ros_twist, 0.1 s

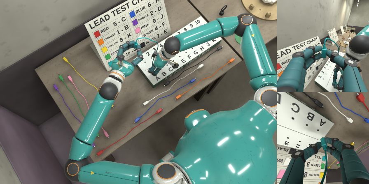R 492 -47 124, 16 26 -95, -56 82 13, 3, tips 0 -10 144, 12 13 147, -12 8 145. L 547 21 346, 49 -86 -14, -87 -50 0, 9, tips 0 16 145, 12 -10 146, -12 -9 146. Base. Camera 99 318 1351, 26 -18 -95, -59 -81 0

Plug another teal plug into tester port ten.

right_twist: {linear: {x: 0.000, y: 0.000, z: 0.000}, angular: {x: 0.00, y: 0.00, z: 0.00}}
right_gripper: {position: 0.000}
right_thumb: {thumb_x: 0.000, thumb_y: 0.000, thumb_z: 0.000}
right_index: {index_x: 0.000, index_y: 0.000, index_z: 0.000}
right_middle: {middle_x: 0.000, middle_y: 0.000, middle_z: 0.000}
left_twist: {linear: {x: 0.009, y: -0.006, z: 0.000}, angular: {x: 0.00, y: 0.00, z: 0.00}}
left_gripper: {position: 0.000}
left_thumb: {thumb_x: 0.000, thumb_y: 0.000, thumb_z: 0.000}
left_index: {index_x: 0.000, index_y: 0.000, index_z: 0.000}
left_middle: {middle_x: 0.000, middle_y: 0.000, middle_z: 0.000}
cmd_vel: {linear: {x: -0.006, y: -0.011}, angular: {z: 0.00}}
